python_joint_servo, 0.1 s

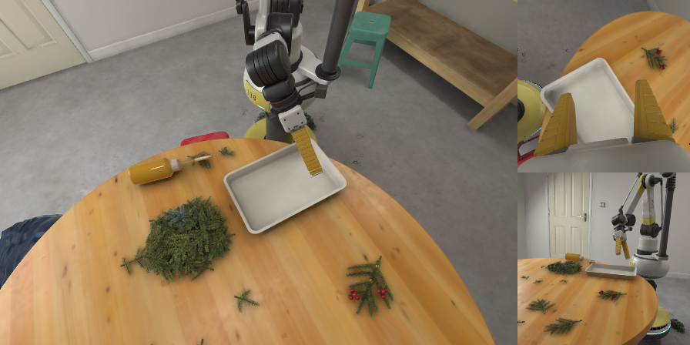R joints -39 16 144 28 74 72, 322 393 123, -8 52 -85, 61 70 37, 111. Torso joints 14. Camera 644 558 649, -32 -38 -87, -72 69 -4
arm.servo_j([-0.687, 0.273, 2.510, 0.493, 1.299, 1.253])
arm.gripper.move(0.111)
torso.move(0.014)

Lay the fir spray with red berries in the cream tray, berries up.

arm.servo_j([-0.802, 0.313, 2.489, 0.358, 1.206, 1.260])
